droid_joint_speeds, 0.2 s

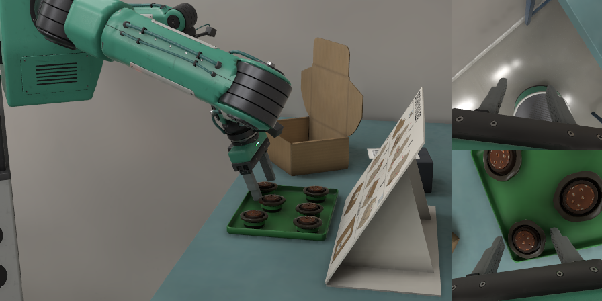R joints 65 48 -100 122 -141 73 -49, 482 -182 909, 35 1 -94, -66 -70 -25, 73. L joints 45 69 -53 123 65 -86 57, 492 361 1027, 19 3 -98, 15 -99 0, 60. Torso joints 765. Base. Camera -114 -1681 1475, 31 91 -29, 95 -33 -2

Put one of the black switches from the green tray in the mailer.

[0.00, -0.01, 0.00, 0.00, 0.01, 0.01, 0.00, 0.60, 0.00, 0.00, 0.00, 0.00, 0.00, 0.00, 0.00, 0.45, -0.001, 0.000, 0.000, 0.00]
